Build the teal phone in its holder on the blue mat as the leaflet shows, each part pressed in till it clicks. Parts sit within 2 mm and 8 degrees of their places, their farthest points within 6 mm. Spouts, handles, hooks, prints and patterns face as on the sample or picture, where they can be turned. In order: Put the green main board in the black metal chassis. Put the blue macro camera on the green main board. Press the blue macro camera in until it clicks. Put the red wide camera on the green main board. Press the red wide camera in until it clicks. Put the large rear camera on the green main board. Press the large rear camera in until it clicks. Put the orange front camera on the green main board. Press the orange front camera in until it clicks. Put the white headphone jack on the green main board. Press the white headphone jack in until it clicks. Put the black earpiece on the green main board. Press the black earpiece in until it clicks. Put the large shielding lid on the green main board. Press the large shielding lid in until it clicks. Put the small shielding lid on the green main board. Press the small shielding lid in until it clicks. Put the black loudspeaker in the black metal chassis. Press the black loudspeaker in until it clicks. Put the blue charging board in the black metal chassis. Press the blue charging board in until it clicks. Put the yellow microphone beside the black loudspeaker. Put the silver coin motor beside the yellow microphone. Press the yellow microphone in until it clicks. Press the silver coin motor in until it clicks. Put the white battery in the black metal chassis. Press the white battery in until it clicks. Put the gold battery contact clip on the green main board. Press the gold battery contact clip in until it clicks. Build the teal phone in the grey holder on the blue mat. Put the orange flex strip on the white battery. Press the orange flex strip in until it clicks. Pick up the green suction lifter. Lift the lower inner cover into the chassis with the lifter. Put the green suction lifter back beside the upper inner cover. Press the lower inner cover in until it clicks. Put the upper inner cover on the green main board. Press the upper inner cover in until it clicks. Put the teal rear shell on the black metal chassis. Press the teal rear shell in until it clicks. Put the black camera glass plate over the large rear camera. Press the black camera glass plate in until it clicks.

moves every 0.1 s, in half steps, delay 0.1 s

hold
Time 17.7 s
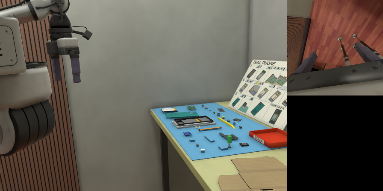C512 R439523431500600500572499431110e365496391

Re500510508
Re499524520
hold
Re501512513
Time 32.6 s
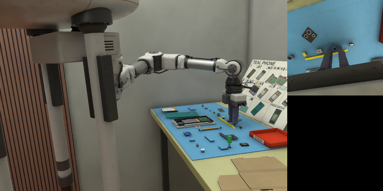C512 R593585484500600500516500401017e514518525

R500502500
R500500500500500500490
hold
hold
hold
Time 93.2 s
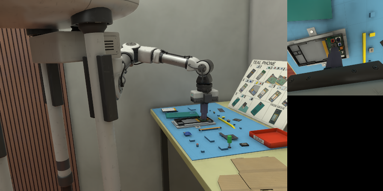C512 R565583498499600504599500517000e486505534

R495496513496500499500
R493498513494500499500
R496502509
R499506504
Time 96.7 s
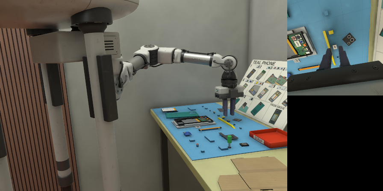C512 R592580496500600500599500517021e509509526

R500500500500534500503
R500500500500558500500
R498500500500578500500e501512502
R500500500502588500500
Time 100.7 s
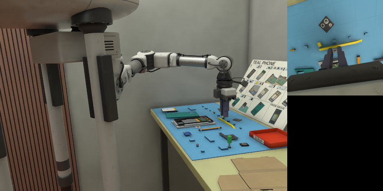C512 R583580495501600500517500401014e500515532

R398504497e415490526
R424510497
R459508498
hold
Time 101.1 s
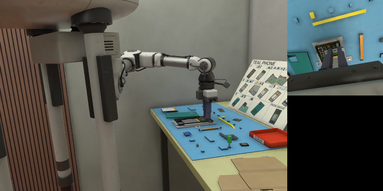C512 R567581495501600500517500401014e488514535

hold
hold
R500506500
R500510500
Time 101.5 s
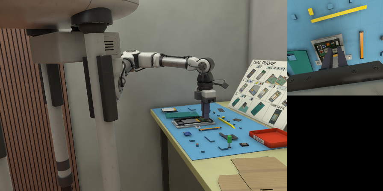C512 R566582495500600500517500401014e487514536

R500510500
R500506500500500500510
R500504500500500500505
hold
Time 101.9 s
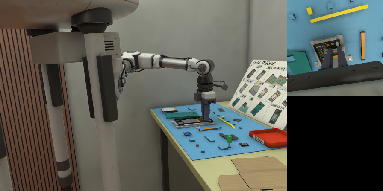C512 R566583495500600500517500401014e487515536

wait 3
R500500500
hold
hold
R500500500500500500481
R500498500
R498496501
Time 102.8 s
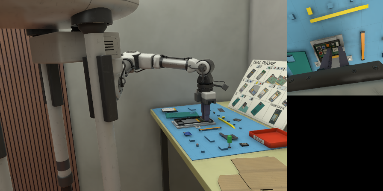C512 R566583494500600500517500401019e487515536

R496496501
R496498501
R498502501
R498506501
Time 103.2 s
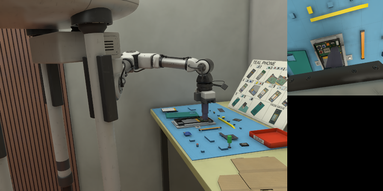C512 R566583495500600500517500401000e486515536

R498510500
R500508500
hold
hold
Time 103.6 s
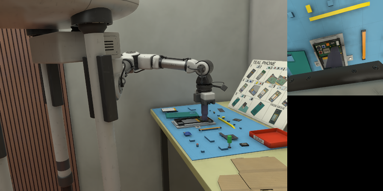C512 R565584495500600500517500401000e486516536

R500502500
R500504500
R500516500
R500528500
R500534500
R500534500
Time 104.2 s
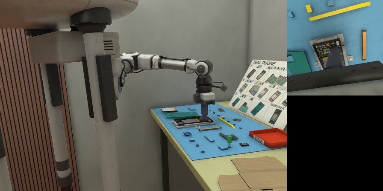C512 R565584495501600500517500401000e486516536

R500520500
R500506500e502496499
R500502500e500490498
Re502496499
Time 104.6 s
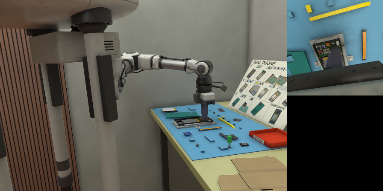C512 R565584495500600500517500401000e486515536

hold
hold
R502492500
R503482497500500500527
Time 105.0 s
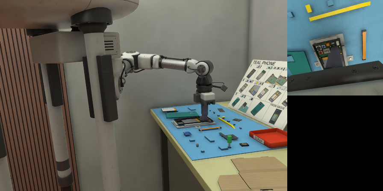C512 R565584495500600500517500401000e486515536

R508478477500502500500
R512482452500504500500
R522486419500506500500e561486480
R531488394500508500500e584488470
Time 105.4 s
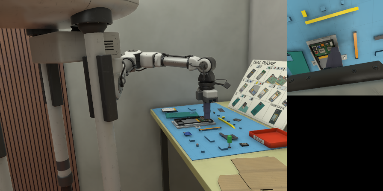C512 R568580486500600500514500401012e492513534

R537490379500510500500e597488460
R537494377500508500500e598494455
R535498379500508500500e598494446
R535504379500510500500e598502440
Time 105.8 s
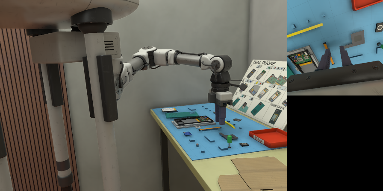C512 R575579461500600501508501400027e512511525

R535508379498510500500e595506433
R534510383498508500500e588508429
R528508404498506500500e569508439
R520506431500506500500e549506453
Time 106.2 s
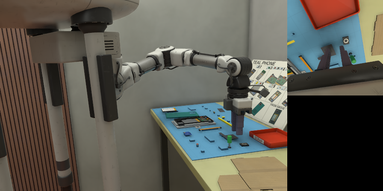C512 R581580440500600500503500400027e527512514

R511502466
hold
hold
hold
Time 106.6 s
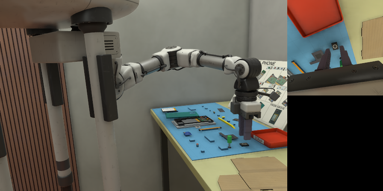C512 R583581434500600500501500400027e533513508

R500514500
R502526500500498500500
R502530500
R501524502
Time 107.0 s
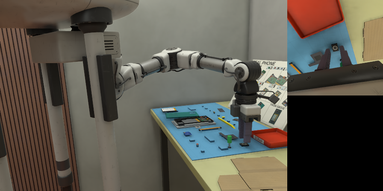C512 R584584434499600500502500400027e534514508

R500518502
R500512500
hold
hold
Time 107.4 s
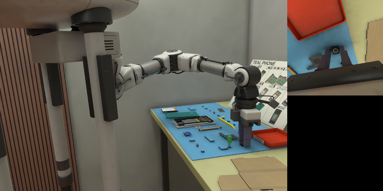C512 R584587434499600500502500400027e534516508

R500500500500498500487
hold
hold
hold
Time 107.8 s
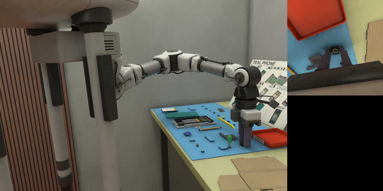C512 R584587434499600500503500400018e534517508

hold
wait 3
R500478500
R497460503e491474504
R484460521
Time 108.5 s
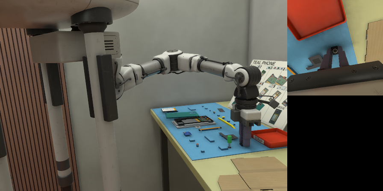C512 R584586434499600500502500400018e534516508

R468476544500498500500
R448484574498496500500
R432486596500494500500e404486577
R423488608500492500500e385484578
